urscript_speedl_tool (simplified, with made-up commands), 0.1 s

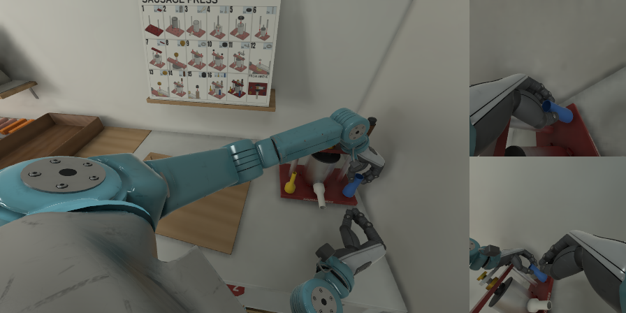R 280 402 237, 21 6 98, 98 1 -21, 0, tips 14 42 123, 22 50 125, 4 50 125. L 379 445 385, 1 100 3, -100 1 -7, 18, tips 15 -31 124, 24 -64 125, 6 -64 125. Base. Head 47 42. Camera 553, 0 67 74, 100 0 0

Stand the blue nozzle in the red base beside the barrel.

right: speedl(in_tool([0.000, 0.000, 0.000, 0.00, 0.00, 0.00]), a=5)
right: rq_move(255)
right: set_thumb([0.000, 0.000, 0.000])
right: set_index([0.000, 0.000, 0.000])
right: set_middle([0.000, 0.000, 0.000])
left: speedl(in_tool([-0.003, 0.001, 0.023, 0.00, 0.00, 0.00]), a=5)
left: rq_move(246)
left: set_thumb([0.000, 0.000, 0.000])
left: set_index([0.000, 0.000, 0.000])
left: set_middle([0.000, 0.000, 0.000])
set_base([0.000, 0.000, 0.00])
set_head([0.00, 0.00])
